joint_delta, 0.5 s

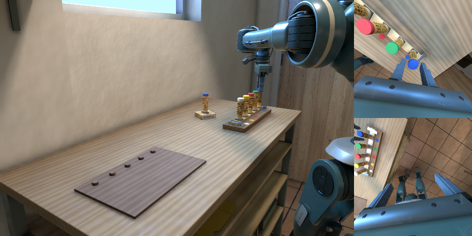R joints 116 35 -85 102 -65 103 -108, 399 -121 377, 0 0 -100, 0 -100 0, 110. L joints 86 13 -91 49 -92 85 -64, 609 112 135, 0 -1 -100, 98 -18 1, 38. Torso joints 475. Base. Camera -690 648 392, 95 -9 -29, -10 -100 0

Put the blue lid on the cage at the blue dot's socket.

R500500500500500500500500 L556463519499521558535500 B500500500
